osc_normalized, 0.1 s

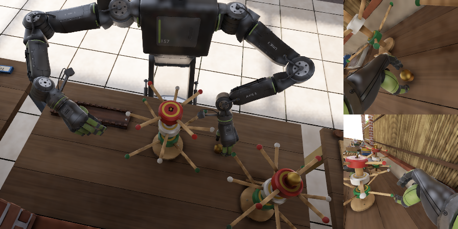R 461 -265 270, 2 63 -78, 79 47 40, 30, tips 15 24 124, 23 69 126, 7 69 125, -10 40 66, -21 39 59. L 415 218 42, 0 2 -100, -95 -30 -1, 58, tips 15 -10 125, 23 -83 125, 6 -83 125, -10 -40 66, -22 -39 59. Base. Camera 893 -44 1073, -52 3 -85, -2 100 5

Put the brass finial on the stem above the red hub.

[0.000, 0.000, 0.000, 0.000, 0.000, 0.000, 0.38, 0.000, 0.000, 0.000, 0.000, 0.000, 0.000, 0.000, 0.000, 0.000, 0.000, 0.000, 0.000, 0.000, 0.000, 0.000, 0.004, -0.012, -0.038, 0.000, 0.000, 0.000, 0.00, 0.000, 0.000, 0.000, 0.000, 0.000, 0.000, 0.000, 0.000, 0.000, 0.000, 0.000, 0.000, 0.000, 0.000, 0.000, 0.000, 0.000, 0.000]
